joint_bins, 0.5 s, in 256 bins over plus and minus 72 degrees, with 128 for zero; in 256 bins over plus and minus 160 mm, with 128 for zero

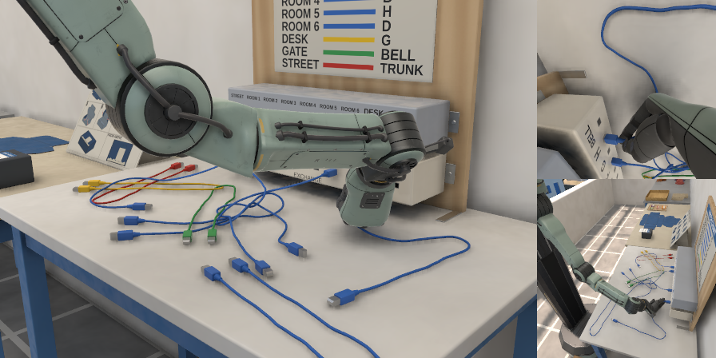R joints 7 26 57 51 -72 102, 740 125 66, 48 88 -4, -8 0 -100, 0, tips 12 53 146, 24 58 149, 8 53 77, -14 51 68. Torso joints 757. Base. Camera 50 -609 366, 53 80 -27, 83 -56 -2

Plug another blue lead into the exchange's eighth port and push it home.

128 127 129 128 128 128 35 127 101 135 123 155 135 128 128 135 128 127 134 128 128 128 128
